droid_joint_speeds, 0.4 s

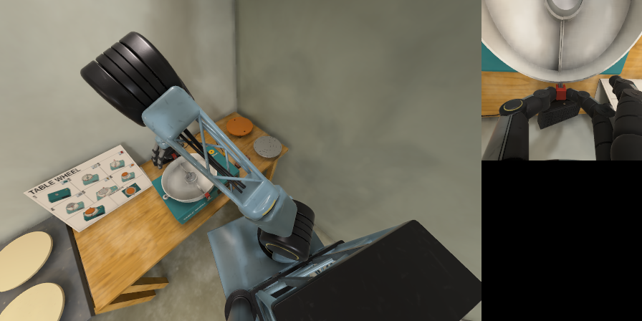R joints -43 41 -27 100 33 45 -112, 683 303 902, -1 11 -99, -34 93 10, 12, tips 0 -20 174, 30 95 176, 0 15 176, -30 95 176. Torso joints 484. Camera 7 174 1626, 54 -23 -81, -40 -92 0

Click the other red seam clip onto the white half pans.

[0.01, 0.01, 0.01, 0.00, 0.01, -0.01, -0.01, 1.00, 0.000, 0.000, 0.000, 0.000, 0.000, 0.000, 0.000, 0.000, 0.000, 0.000, 0.000, 0.000, 0.000]
